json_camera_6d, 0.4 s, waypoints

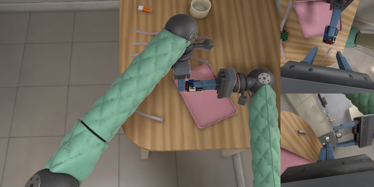R 195 -27 842, -99 6 11, -13 -56 -82, 1. L 133 -47 812, 13 56 82, 0 83 -56, 62. Camera 928, 0 -37 -93
{"right": {"position": [0.195, -0.027, 0.842], "rotation": [-0.010, 0.828, -0.561, -0.128, -0.558, -0.820], "gripper": 0.001}, "left": {"position": [0.133, -0.047, 0.812], "rotation": [0.992, -0.069, -0.106, -0.002, 0.828, -0.560], "gripper": 0.062}}

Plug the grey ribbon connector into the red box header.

{"right": {"position": [0.194, -0.027, 0.842], "rotation": [-0.010, 0.827, -0.561, -0.127, -0.558, -0.820], "gripper": 0.000}, "left": {"position": [0.107, -0.044, 0.809], "rotation": [0.968, -0.251, 0.002, 0.206, 0.791, -0.576], "gripper": 0.042}}
